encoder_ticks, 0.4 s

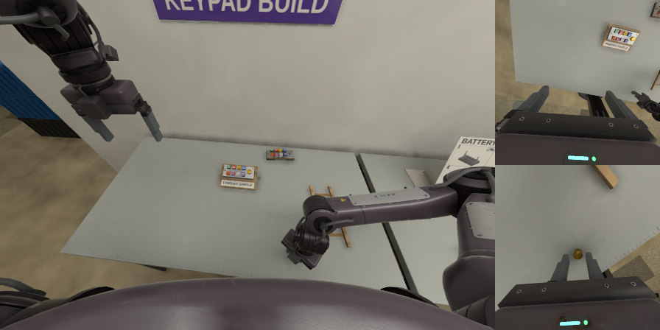R joints 74 48 -117 130 -65 -33 31, 247 -165 37, 0 0 -100, -70 -71 0, 32. L joints -17 141 35 108 -78 48 138, 432 275 431, 0 0 -100, 0 -100 0, 110. Torso joints 851. Base. Head 0 51. Camera 131 0 696, 62 0 -78, 0 -100 0
2886,2594,716,3522,1311,1673,2404,32,1855,3653,2442,3282,1161,2589,3613,110,851,0,0,2048,2048,2632

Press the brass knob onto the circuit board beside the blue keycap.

2852,2599,737,3505,1313,1662,2566,32,1855,3653,2442,3282,1161,2589,3613,110,851,0,0,2048,2049,2632
